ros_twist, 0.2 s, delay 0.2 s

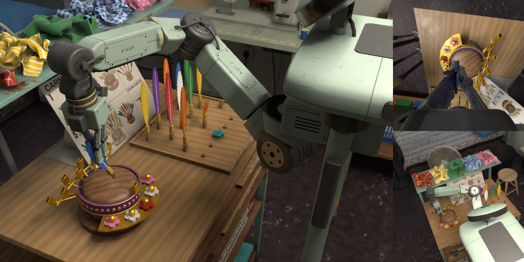R 610 234 252, -5 -12 -99, 99 10 -6, 1. Base. Camera 54 896 874, 35 -76 -56, -91 -42 1

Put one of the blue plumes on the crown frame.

twist: {linear: {x: 0.144, y: 0.187, z: -0.036}, angular: {x: -0.30, y: -0.07, z: -0.12}}
gripper: {position: 0.000}
cmd_vel: {linear: {x: 0.000, y: 0.000}, angular: {z: 0.00}}
